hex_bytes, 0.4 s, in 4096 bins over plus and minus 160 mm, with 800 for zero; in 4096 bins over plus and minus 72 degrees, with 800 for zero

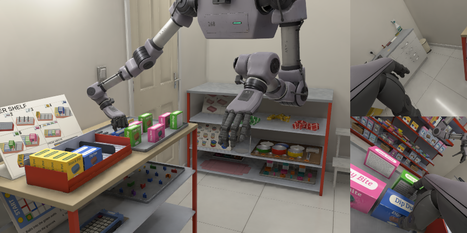R -288 487 1636, 10 99 -5, 83 -11 -54, 27, tips 15 17 125, 23 75 126, 5 43 74, -11 40 66, -27 38 59. L 171 289 897, 0 100 0, 72 0 70, 96, tips 15 12 123, 26 -105 124, 5 -106 125, -16 -106 122, -40 -102 103. Base. Camera 558, 0 25 97, 100 1 0

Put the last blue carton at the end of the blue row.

807801822800800800E698118767E87FB7837DC8007FC7EC8008007E58048017EA800800800800800800000800800800800800800800800800800800800800800800800800800
